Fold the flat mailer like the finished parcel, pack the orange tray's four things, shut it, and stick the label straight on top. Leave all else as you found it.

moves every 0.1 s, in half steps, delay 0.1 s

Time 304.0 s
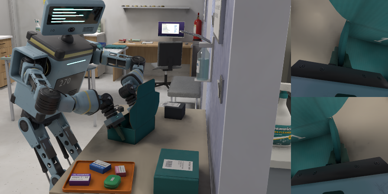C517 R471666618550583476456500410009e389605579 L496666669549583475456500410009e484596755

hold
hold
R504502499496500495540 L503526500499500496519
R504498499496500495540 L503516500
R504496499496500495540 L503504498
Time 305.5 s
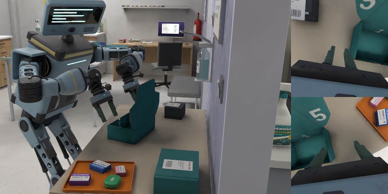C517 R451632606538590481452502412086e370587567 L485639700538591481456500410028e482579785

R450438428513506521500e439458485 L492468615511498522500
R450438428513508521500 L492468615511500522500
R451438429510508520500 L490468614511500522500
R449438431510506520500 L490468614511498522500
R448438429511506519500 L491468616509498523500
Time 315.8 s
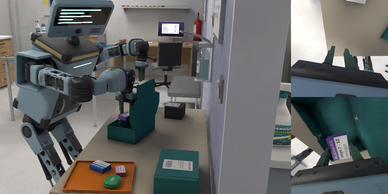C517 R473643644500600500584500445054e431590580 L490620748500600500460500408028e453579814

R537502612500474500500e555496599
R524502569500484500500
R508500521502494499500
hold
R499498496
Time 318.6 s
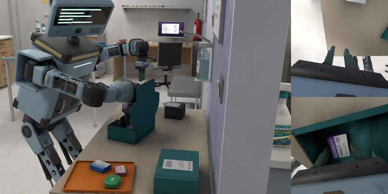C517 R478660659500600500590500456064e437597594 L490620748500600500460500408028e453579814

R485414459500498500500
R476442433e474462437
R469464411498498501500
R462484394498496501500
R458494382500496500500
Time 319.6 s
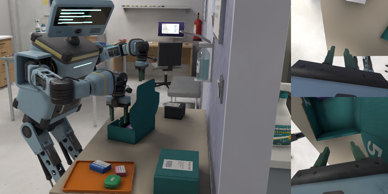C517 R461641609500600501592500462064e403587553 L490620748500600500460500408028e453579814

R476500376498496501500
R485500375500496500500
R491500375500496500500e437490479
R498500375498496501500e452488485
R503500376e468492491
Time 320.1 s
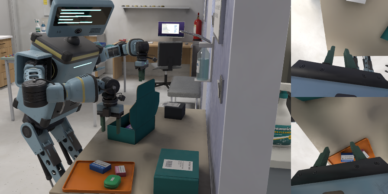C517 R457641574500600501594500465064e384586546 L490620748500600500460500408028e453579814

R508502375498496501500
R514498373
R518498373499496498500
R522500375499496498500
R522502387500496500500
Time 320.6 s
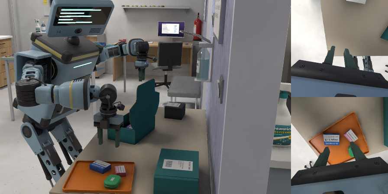C517 R460641539500600501595500468064e384586546 L490620748500600500460500408028e453579814

R520500399498496501500
R518500423e546492516
R510500463
hold
hold
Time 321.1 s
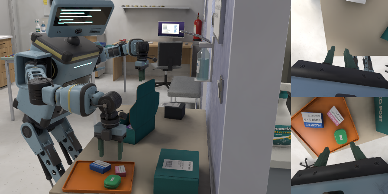C517 R464641518500600500595501470064e393585548 L490620748500600500460500408028e453579814

hold
hold
hold
R501500502
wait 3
R502534499500498500508
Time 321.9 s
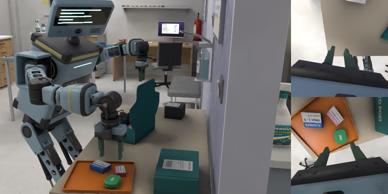C517 R464641519500600500595500470064e393585548 L490620748500600500460500408028e453579814

R503568498
R503580498
R503574498
R502564499500498500500
R502552499
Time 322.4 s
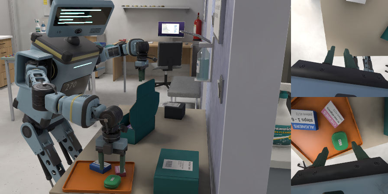C517 R465659518500600500596500471072e396594551 L490620748500600500460500408028e453579814

R500542500
R500534500
R500520500
hold
hold
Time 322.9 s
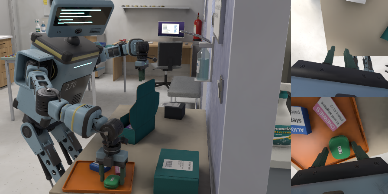C517 R465668518500600500596500472072e398597552 L490620748500600500460500408028e453579814

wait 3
R499498498
hold
R499500498
hold
hold
R500500500500500500497
hold
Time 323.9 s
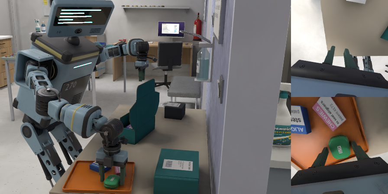C517 R465668518500600500596500472072e397597552 L490620748500600500460500408028e453579814

hold
R500500500500500500497
hold
R500500500500500500497
hold
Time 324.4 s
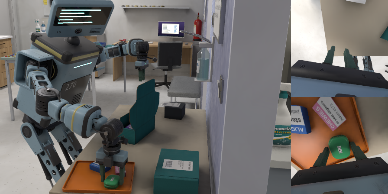C517 R465668518500600500596500472063e397597552 L490620748500600500460500408028e453579814

R500500500500500500497
hold
R500500500500500500497
hold
R500500500500500500497
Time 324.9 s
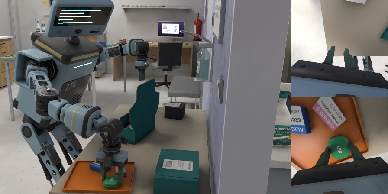C517 R465668518500600500596500472056e397597552 L490620748500600500460500408028e453579814

hold
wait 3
R501448502e488470491
R499398506e480448483
R496388518e471448481
R493410535500502500500
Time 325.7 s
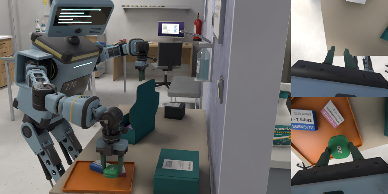C517 R464651520500600500596500472056e393589549 L490620748500600500460500408028e453579814

R491436556
R487458577502504499500
R482478597
R480492614500504500500
R480502621500506500500e478498494
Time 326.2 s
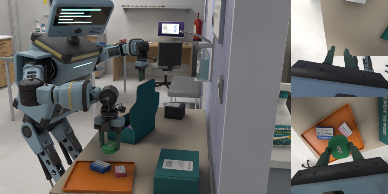C517 R460640543500600499595499469056e383586545 L490620748500600500460500408028e453579814

R481504623503506500500e490496497
R485504625503504500500
R491504623502504499500
R495504622503506500500
R503504622501506502500
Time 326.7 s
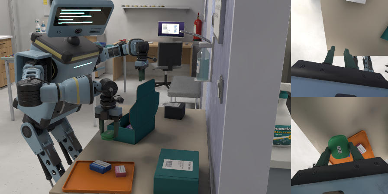C517 R456641577500600500593500464056e385586546 L490620748500600500460500408028e453579814

R508504623500504500500e563502521
R513504622502504499500e570502528
R519502620503504500500e580506538
R524502621501504502500e587508548
R530504619500506500500e589510557
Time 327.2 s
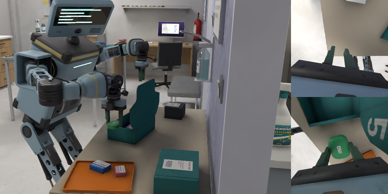C517 R460642610500600500592500460056e406588555 L490620748500600500460500408028e453579814

R535504618e588510567
R535502618502504499500e587506575
R534502611502504499500e576504576
R520502567
R507498520
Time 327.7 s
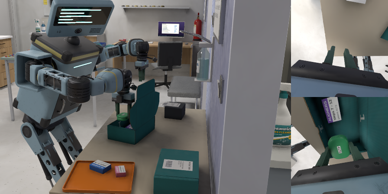C517 R468643639500600499590500457056e426589574 L490620748500600500460500408028e453579814

hold
R500500497
R500506500
R500534500
R500564500
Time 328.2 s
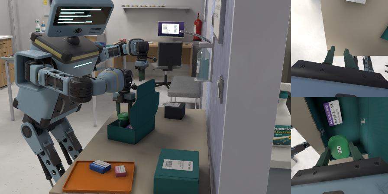C517 R468646639500600500590500457056e426591574 L490620748500600500460500408028e453579814

R499576498
R500574500
R500562500
R500548500
R500536500e500512503
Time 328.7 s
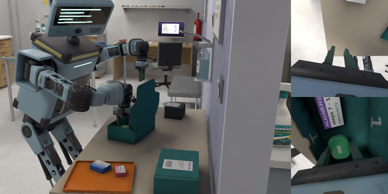C517 R468664639500600500590500457056e425601575 L490620748500600500460500408028e453579814

R500526500
R500514500
hold
hold
R500500500500502500510
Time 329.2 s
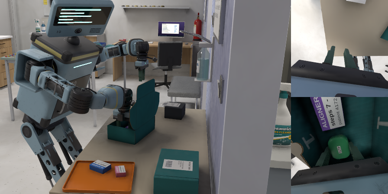C517 R468668639500600500590500457056e425602575 L490620748500600500460500408028e453579814

hold
hold
hold
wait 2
R500490500
R499448498
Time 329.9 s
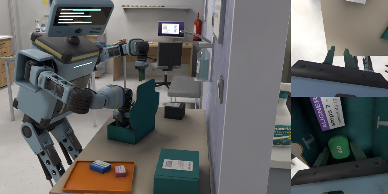C517 R468667639500600500590500456066e425602575 L490620748500600500460500408028e453579814

R499406496
R497400482502500499500
R491416464503500500500e480452465
R487438442504502499500
R483460423508504497500
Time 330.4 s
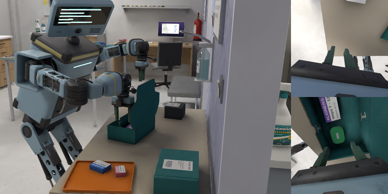C517 R466644631501600502590500455066e420590567 L490620748500600500460500408028e453579814

R479480404509504496500
R477494391509504496500
R475500385509504496500e397498437
R473500386508504494500e397494447
R473500386508504494500e399494457
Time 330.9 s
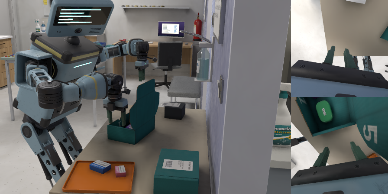C517 R460641601507599511588499452066e394589549 L490620748500600500460500408028e453579814

R473502386509506496500e405498468
R475500385511506495500e411494476
R475500385511504495500
R475500385509504496500
R475500385508504494500
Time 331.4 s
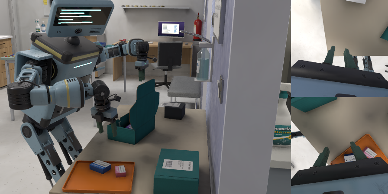C517 R453641569512597521585500448066e371588543 L490620748500600500460500408028e453579814

R473500386508504494500
R474500393509504496500
R484500435
R496502481502502499500
R503500500
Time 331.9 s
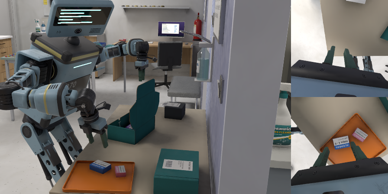C517 R448642548517595527584500445066e362588543 L490620748500600500460500408028e453579814

R501498502
hold
hold
R500524500500500500524
R501548502e503506500
R501556502
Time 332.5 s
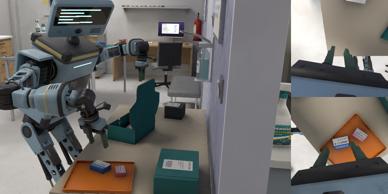C517 R448645548517595526584500445077e363589543 L490620748500600500460500408028e453579814

R502554499
R502554499
R501550502
R500546500
R500542500
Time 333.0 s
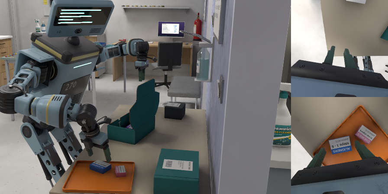C517 R449659548517595526583500445090e364593543 L490620748500600500460500408028e453579814

R500538500
R500534500
R500520500
hold
hold
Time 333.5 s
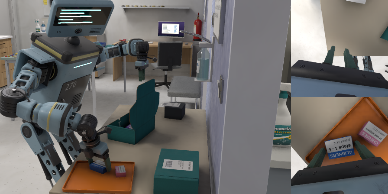C517 R449668548517595526583500445090e365596544 L490620748500600500460500408028e453579814

hold
hold
R500500500498500501497
hold
R501500502500500500497
hold
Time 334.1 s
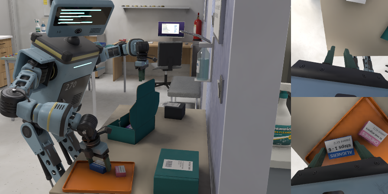C517 R449668548517595526583500445084e366596544 L490620748500600500460500408028e453579814

R500500500500500500497
hold
R500500500500500500497
hold
R500500500500500500497
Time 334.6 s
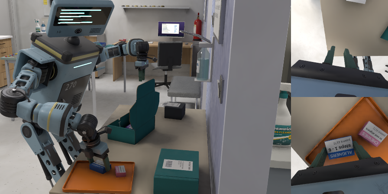C517 R449668548517595526583500445078e366596544 L490620748500600500460500408028e453579814

hold
R500500500500500500497
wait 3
R500444500
R501392504500502500500e484460495
R503386520500508500500
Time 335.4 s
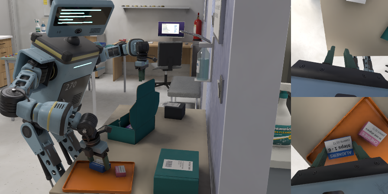C517 R449659548517595526583500445074e364591543 L490620748500600500460500408028e453579814

R502410540500514500500
R507440567500524500500
R509462587500532500500
R513482609502538499500
R520496622502544499500
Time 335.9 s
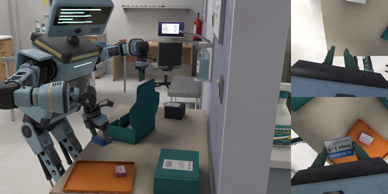C517 R450641566522595521570500428074e362588543 L490620748500600500460500408028e453579814

R528502623502546499500e557506503
R539504620502548499500e583506508
R550502615502548499500
R557502615502546499500
R563504613503546500500
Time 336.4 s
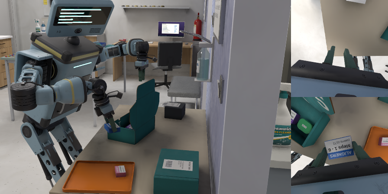C517 R460641599530595510533499406074e387591547 L490620748500600500460500408028e453579814

R567504612503548500500e638514563
R566502610500548500500
R566500610500546500500
R567500612502546499500
R564504611502546499500e601506614
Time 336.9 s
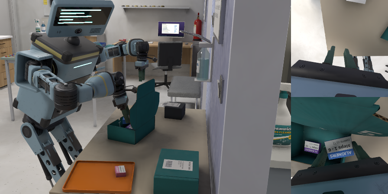C517 R479642630530595496489500401074e423595570 L490620748500600500460500408028e453579814

R563504610502546499500e588500624
R558500603502542499500e573500623
R535502564500526500500
R511500522
hold
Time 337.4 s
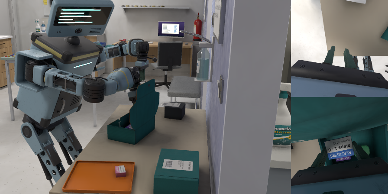C517 R492643654527595486456499410074e438595595 L490620748500600500460500408028e453579814

hold
hold
hold
R500502500
R502502499
